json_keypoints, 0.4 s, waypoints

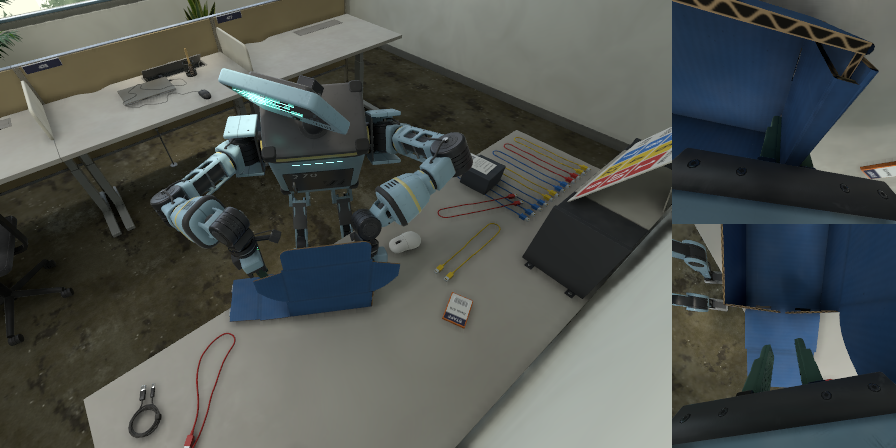R 562 -173 125, 2 21 -98, 95 31 8, 29. L 578 115 32, 38 0 -92, -4 100 -2, 9. Base. Camera 1103 3 912, -67 3 -74, 9 99 -4
{"right": {"points": [560.0, -198.2, 242.6, 538.8, -180.6, 123.3, 585.3, -165.5, 127.4]}, "left": {"points": [532.5, 115.4, 142.6, 577.7, 129.9, 31.4, 578.7, 101.0, 31.8]}, "base": [0.0, 0.0, 0.000]}

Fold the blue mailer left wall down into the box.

{"right": {"points": [565.8, -278.9, 227.7, 561.7, -250.6, 110.0, 577.6, -223.7, 120.6]}, "left": {"points": [532.1, 126.2, 142.0, 577.8, 127.6, 30.6, 578.6, 107.7, 32.4]}, "base": [0.0, -0.1, 0.000]}
